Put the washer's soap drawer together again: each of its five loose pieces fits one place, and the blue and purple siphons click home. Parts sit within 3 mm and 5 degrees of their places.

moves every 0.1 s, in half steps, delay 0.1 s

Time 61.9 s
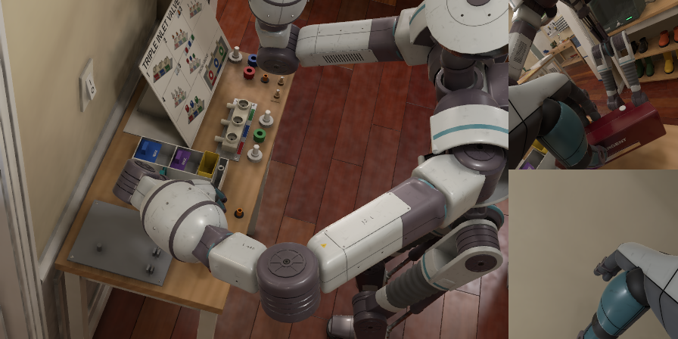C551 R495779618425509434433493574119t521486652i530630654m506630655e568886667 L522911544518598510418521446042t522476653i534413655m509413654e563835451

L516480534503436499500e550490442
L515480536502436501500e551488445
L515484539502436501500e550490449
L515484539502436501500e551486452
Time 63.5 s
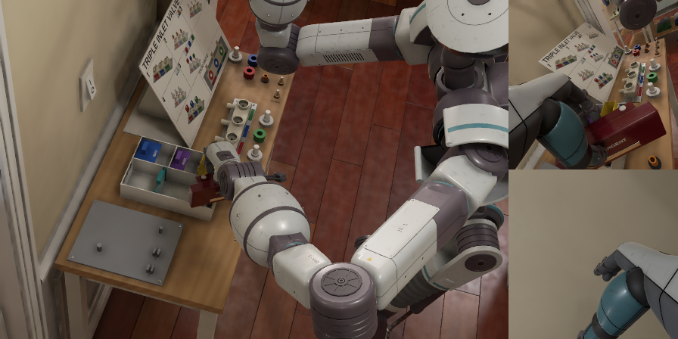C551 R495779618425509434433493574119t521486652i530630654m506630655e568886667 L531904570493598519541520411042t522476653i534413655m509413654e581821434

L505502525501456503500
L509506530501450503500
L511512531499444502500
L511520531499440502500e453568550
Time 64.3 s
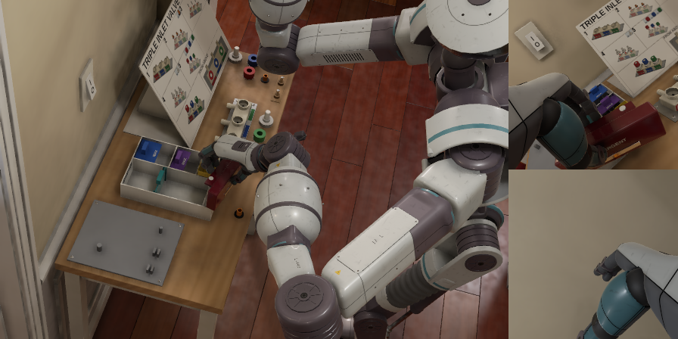C551 R495779618425509434434493574119t521486652i530630654m506630655e568886667 L534911579482598509591520463042t522476653i534413655m509413654e567849450

L503530502497474501500e477536538
L502520501497490501500e490516519
hold
L500502500
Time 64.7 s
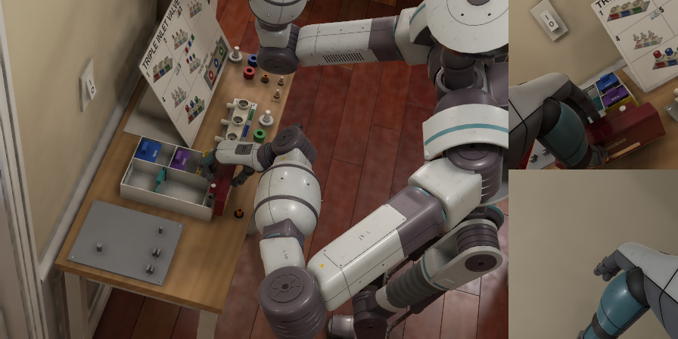C551 R495779618425509434434493574119t521486652i530630654m506630655e568886667 L534916580481598506595520478042t522476653i534413655m509413654e564854455

hold
hold
hold
L498502499501500498500
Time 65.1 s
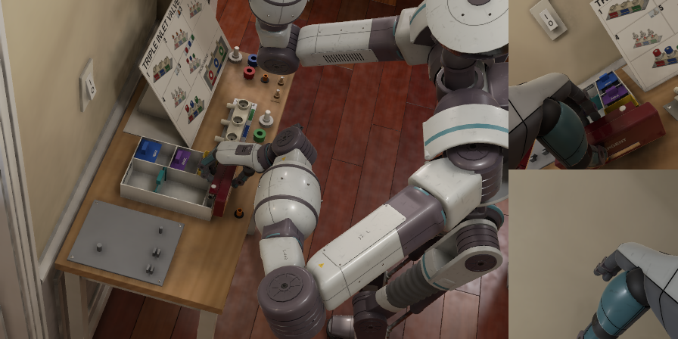C551 R495779618425509434434493574119t521486652i530630654m506630655e568886667 L534917580481598506595520478042t522476653i534413655m509413654e564854455

L496504499504502498500
L494506501506502499500
L497508501
L500512500
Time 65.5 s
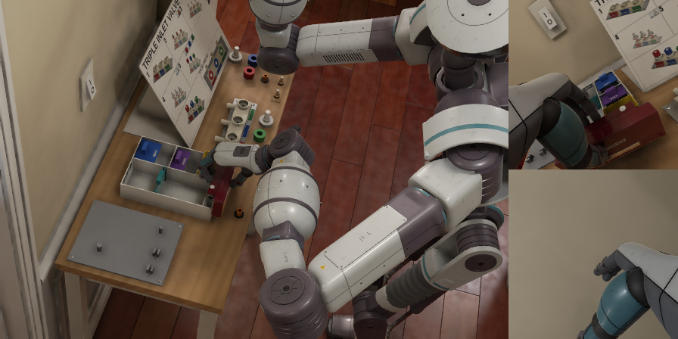C551 R495779618425509434433493574119t521486652i530630654m506630655e568886667 L533918580482598508595520477042t522476653i534413655m509413654e566855454

L500512500
L500512500
L500512500
L500512500
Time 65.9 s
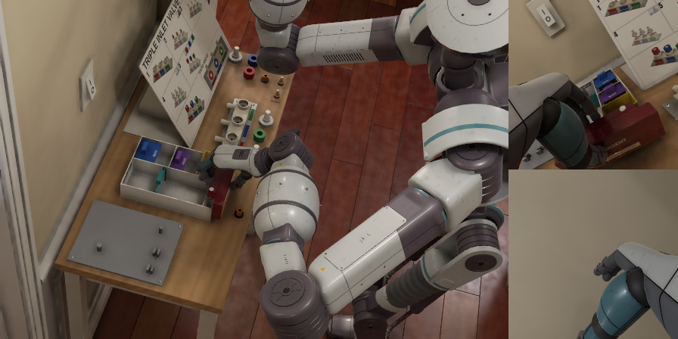C551 R495779618425509434434493574119t521486652i530630654m506630655e568886667 L533921580482598508595520477042t521476653i534413655m509413654e566856454

L500510500
L500510500
L500512500
L500512500
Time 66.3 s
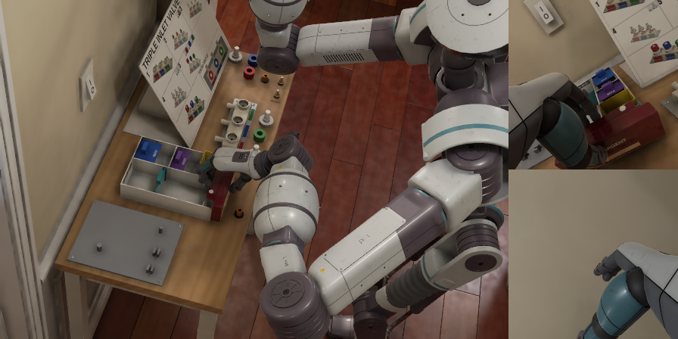C551 R495779618425509434434493574119t521486652i530630654m506630655e568886667 L533923580482598508595520477042t521476653i534413655m509413654e567858454

L500512500
L500510500e499498502
L500510500
L499510502
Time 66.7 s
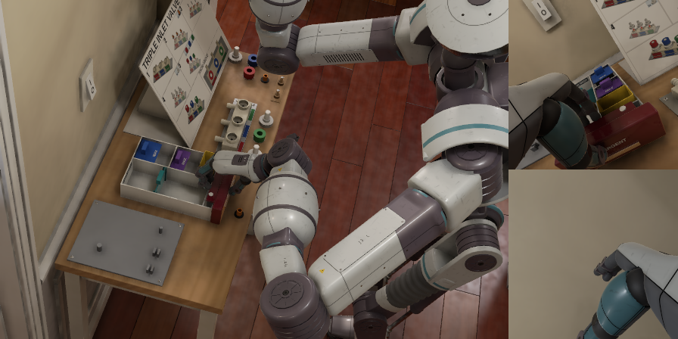C551 R495779618425509434434493574119t521486652i530630654m506630655e568886667 L533925580481598508595520477042t521476653i534413655m509413654e567858454

L502514501
R500500500 L500498500
L501498498
hold
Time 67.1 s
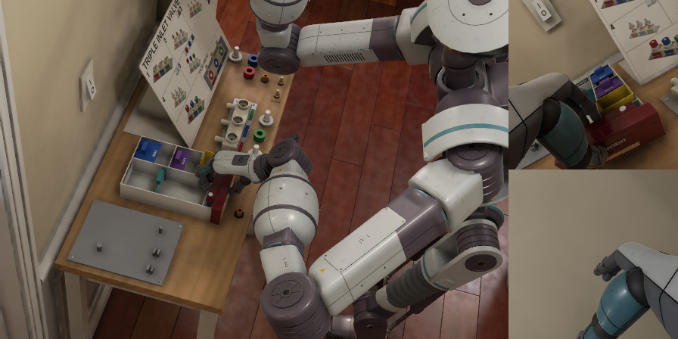C551 R495779618425509434434493574119t521486652i530630654m506630655e568886667 L533926580481598508595520477042t521476653i534413655m509413654e567859454

hold
hold
hold
hold
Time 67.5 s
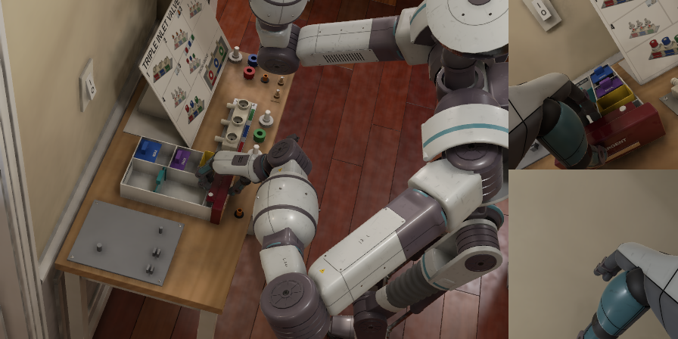C551 R495779618425509434434493574119t521486652i530630654m506630655e568886667 L533926580482598508595520477042t521476653i534413655m509413654e567859454

hold
L500498500t501480496i499510498m500508498
Lt500492499i499504499m500503499
L500496500t500501500i500499500m499500500
Lm500499500
L500492500i500499500
L500490500t501500500i500499500m500499500
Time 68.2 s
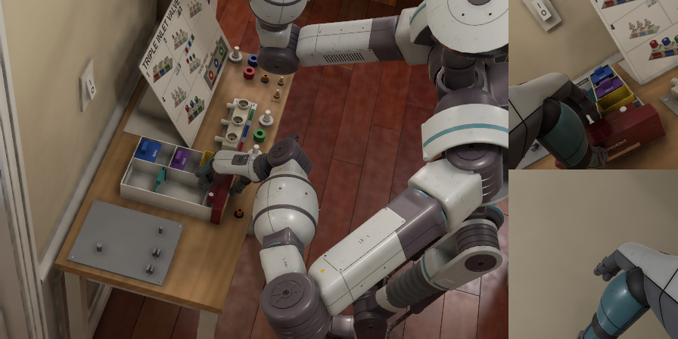C551 R495779618425509434434493574119t521486652i530630654m506630655e568886667 L533925580482598508595520477046t521478653i534412655m509411654e567858454

L500484500t500502500i500497500m500497500
L501478498501502498500t500506500i500492500m500493500
L499460487506506499500t500508500i500490500m500490500e514470476
L499444473509508501500t500509500i500489500m500489500e531456449
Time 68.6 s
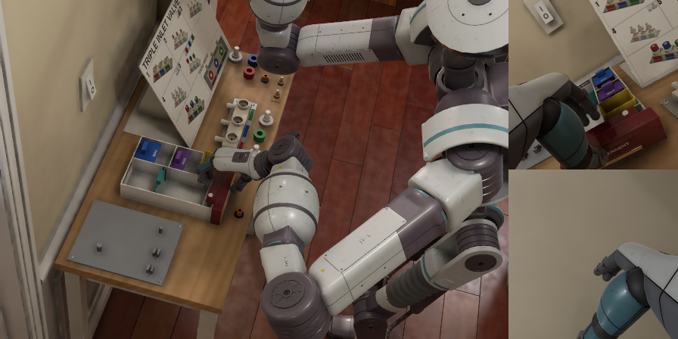C551 R495779618425509434433493574119t521486652i530630654m506630655e568886667 L534921580482598509595519476055t521481653i534406655m509406654e568855452

L497432450513514502500t500505500e563444415
L499432432519518500500t500502500e594440394
L497434428521520502500e608442394
L499440437519518500500e602450414
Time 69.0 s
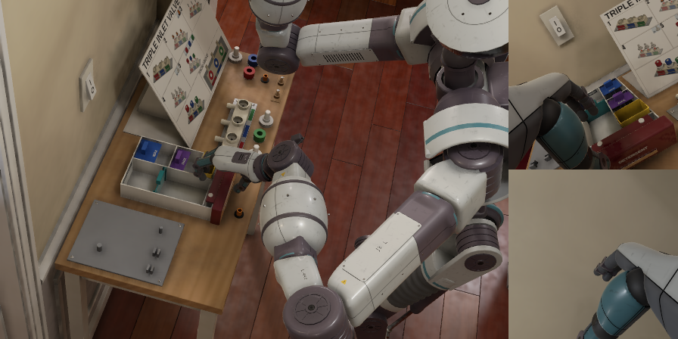C551 R495779618425509434433493574119t521486652i530630654m506630655e568886667 L533907570483596521592523469070t521488653i534397655m509397654e584844433

L497454457513512502500e572462445
R498502503 L498472477507506500500e541478470
L497488493
L497496498
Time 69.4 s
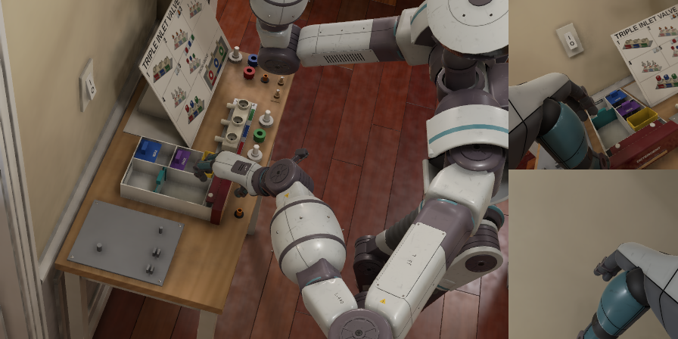C551 R496779618425509434433493574119t521486652i530630654m506630655e568886667 L533899562484594529589527464070t521488653i534397655m509397654e594838425

L498500499
hold
hold
hold
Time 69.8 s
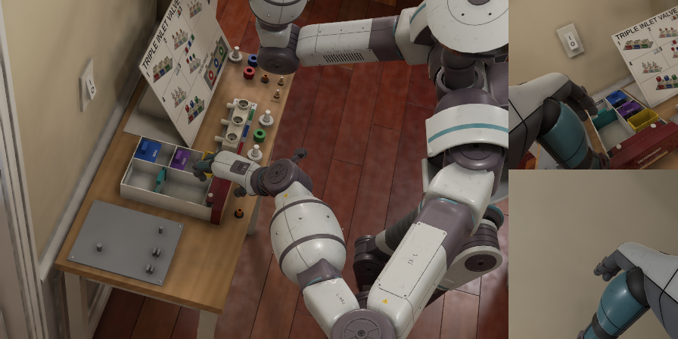C551 R495779618425509434433493574119t521486652i530630654m506630655e568886667 L532899562484594530589526464070t521488653i534397655m509397654e594838425

hold
hold
hold
hold
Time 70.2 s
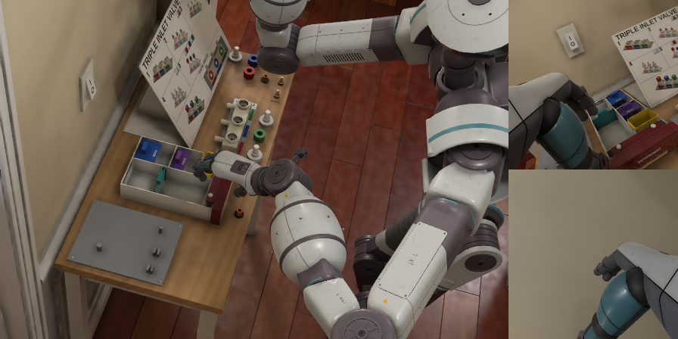C551 R495779618425509434434493574119t521486652i530630654m506630655e568886667 L532899562484594529589526464070t521488653i534397655m509397654e594838425

hold
hold
hold
hold
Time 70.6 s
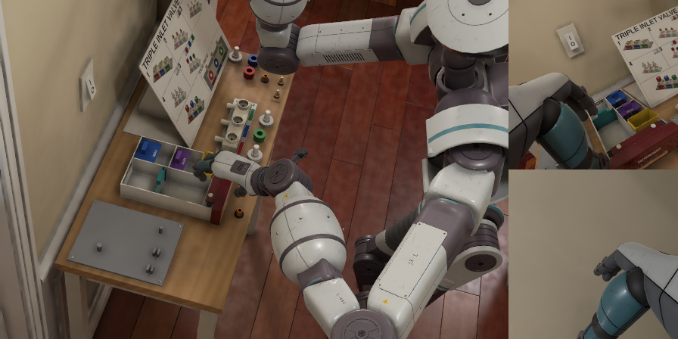C551 R495779618425509434433493574119t521486652i530630654m506630655e568886667 L532899562484594530589526464070t521488653i534397655m509397654e594838425

done
